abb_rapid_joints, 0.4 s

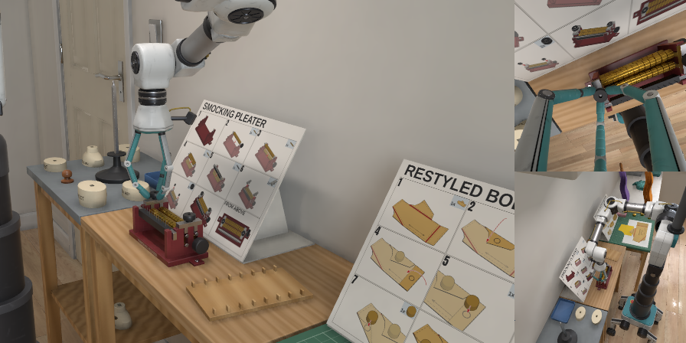R joints 87 2 -114 94 -95 66 49, 355 133 94, 0 0 -100, -71 -70 0, 19, tips 0 -15 199, 14 8 198, -14 8 199. Torso joints 457. Camera 4 -1041 500, 44 85 -28, 89 -45 3
MoveAbsJ [87.4,2.0,-114.3,94.2,-95.4,66.0,49.3], vmax, fine, tool0;
g_MoveTo 19.1;
Set_thumb [0.0,-15.4,198.5];
Set_index [14.2,8.4,198.5];
Set_middle [-13.6,8.3,199.1];
Set_torso [456.9];

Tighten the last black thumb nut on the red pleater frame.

MoveAbsJ [85.7,2.9,-112.4,94.1,-96.8,68.0,106.3], vmax, fine, tool0;
g_MoveTo 4.1;
Set_thumb [0.0,6.4,190.6];
Set_index [-12.8,-6.6,186.5];
Set_middle [13.4,-10.7,186.1];
